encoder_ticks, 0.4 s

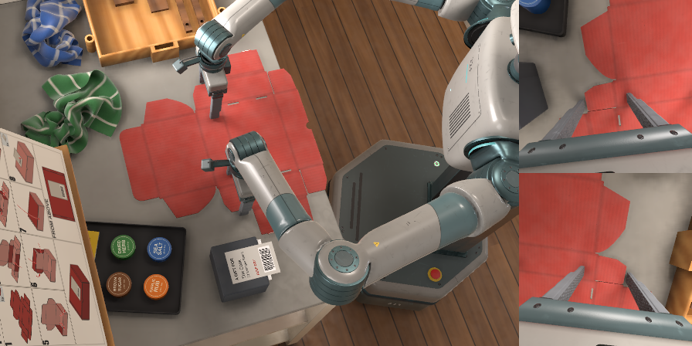R joints 89 10 -91 64 -90 88 -149, 727 -23 18, 0 2 -100, 39 -92 -2, 99. L joints 102 40 -111 101 -83 75 -99, 619 228 16, 0 -2 -100, 39 -92 2, 100. Torso joints 583. Base. Camera 672 849 1616, -6 -39 -92, -99 -11 11
3057,2161,1017,2771,1023,3047,350,99,3206,2503,789,3192,1101,2896,925,100,583,0,0,2048

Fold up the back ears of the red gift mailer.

3066,2155,1027,2778,1035,3054,361,99,3213,2489,803,3181,1115,2905,926,100,583,0,0,2048
